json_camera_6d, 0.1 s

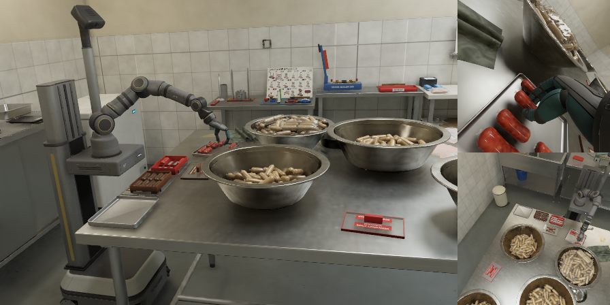R -30 -49 1930, 6 95 31, 92 7 -39, 18, tips 13 24 104, 18 54 105, 4 54 105. Base. Camera 1433, -6 -95 -30
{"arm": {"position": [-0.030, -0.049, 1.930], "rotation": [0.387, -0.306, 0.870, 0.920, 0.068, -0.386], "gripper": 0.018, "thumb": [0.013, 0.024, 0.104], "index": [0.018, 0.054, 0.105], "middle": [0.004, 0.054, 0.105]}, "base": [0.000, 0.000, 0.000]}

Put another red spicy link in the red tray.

{"arm": {"position": [-0.057, -0.072, 1.895], "rotation": [0.372, -0.297, 0.880, 0.926, 0.057, -0.372], "gripper": 0.003, "thumb": [0.013, 0.030, 0.103], "index": [0.018, 0.050, 0.104], "middle": [0.004, 0.051, 0.105]}, "base": [0.000, 0.000, 0.000]}
